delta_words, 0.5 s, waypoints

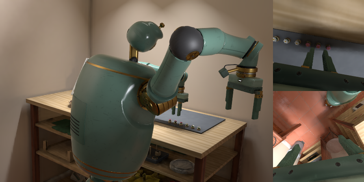R 373 287 1037, 0 100 0, -47 0 88, 110. L 243 494 1676, -1 100 0, -76 -1 65, 24. Base. Camera 565, 1 22 98, 100 -5 0

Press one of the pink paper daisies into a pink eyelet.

R right 0 tipaway 0 L right 2 down 27 away 2 tipaway 0 B500500500
